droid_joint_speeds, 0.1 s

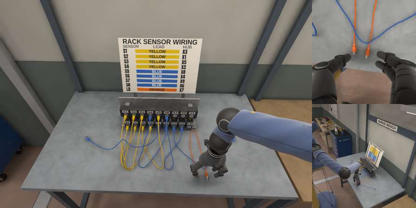R joints 95 77 -121 122 -68 -12 -142, 507 -505 54, -1 0 -100, 6 -100 0, 70, tips 0 -48 178, 15 45 177, -15 45 177. Torso joints 836. Base. Camera 157 -264 853, 72 -1 -70, -2 -100 0

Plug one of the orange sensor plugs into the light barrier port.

[-0.04, 0.03, 0.02, -0.14, 0.04, 0.06, 0.05, 0.53, 0.000, 0.000, 0.000, 0.000, 0.000, 0.000, 0.000, 0.000, 0.000, 0.000, 0.000, 0.000, 0.00]
